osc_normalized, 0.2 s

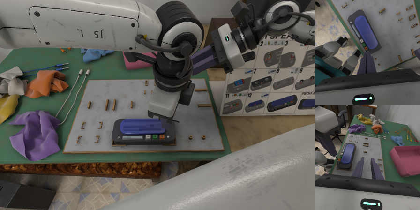R 454 -221 186, 31 71 -63, 93 -38 3, 26. L 323 -123 140, 0 0 -100, 75 -66 0, 2. Base. Head -21 54. Camera 138 -26 512, 55 -21 -81, -35 -94 0

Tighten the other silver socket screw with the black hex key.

[0.000, 0.000, 0.000, 0.000, 0.000, 0.000, 0.59, -0.014, -0.040, -0.076, -0.001, -0.001, 0.230, 1.00, 0.000, 0.000, 0.000, 0.000, 0.000]
